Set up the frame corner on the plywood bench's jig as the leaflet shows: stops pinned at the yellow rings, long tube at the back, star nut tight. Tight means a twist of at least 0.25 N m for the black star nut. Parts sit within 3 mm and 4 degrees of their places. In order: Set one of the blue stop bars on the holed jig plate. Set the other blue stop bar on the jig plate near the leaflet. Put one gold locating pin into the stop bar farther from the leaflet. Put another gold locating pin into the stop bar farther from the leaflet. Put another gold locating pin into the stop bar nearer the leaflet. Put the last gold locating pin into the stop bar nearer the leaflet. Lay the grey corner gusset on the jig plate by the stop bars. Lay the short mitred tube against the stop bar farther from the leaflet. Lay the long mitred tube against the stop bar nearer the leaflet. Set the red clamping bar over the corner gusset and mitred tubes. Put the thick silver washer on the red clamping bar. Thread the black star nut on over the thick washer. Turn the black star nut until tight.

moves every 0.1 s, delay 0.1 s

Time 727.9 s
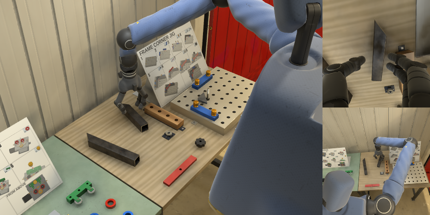C539 R465791611501600500583499556059t500459676i515540678m485540678e561657625

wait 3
R502499498
R504500497
R506504495
R507507495
R507511496
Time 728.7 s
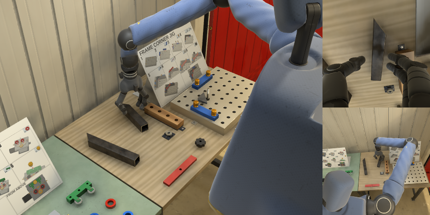C539 R466792610501600499583500556059t500459676i515540678m485540678e562657626

R505514497
R503514497
R501512497
R500507498
R499503499
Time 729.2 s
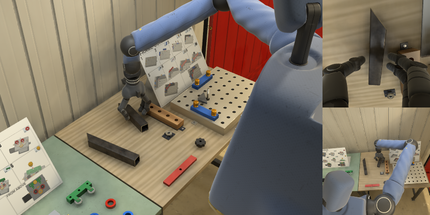C539 R469800609501600499583499556059t500459676i515540678m485540678e562662626

hold
hold
R501498499
hold
hold
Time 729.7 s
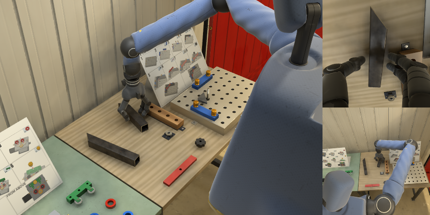C539 R469801609501600500583499556059t500459676i515540678m485540678e562663626

hold
Rt500508500i500492500m500492500
Rt500512500i500488500m500488500
Rt500512500i500488500m500488500
Ri500493500
Rt500506499i500496499m500495499
Rt500516494i500488496m500489496
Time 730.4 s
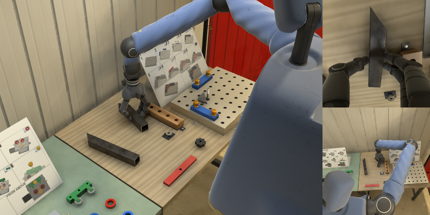C539 R469801609501600500583499556036t500470677i515529678m485529678e562663626

Rt500526489i500480493m500481493
Rt500527489i500480493m500480493
Rt500528489i500478493m500479493
hold
R501495499
R502490499
R507481499
R515470500501499500500
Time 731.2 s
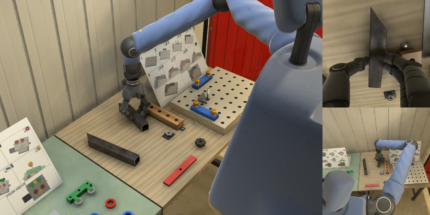C539 R469800609501600500583499556034t500472676i515528678m485528677e563662626

R526458501501497500500
R537452502500496500500e538472511
R545451503499496500500e548472512
R552452504500495500500e555475511
R555457505500495499500e557478509
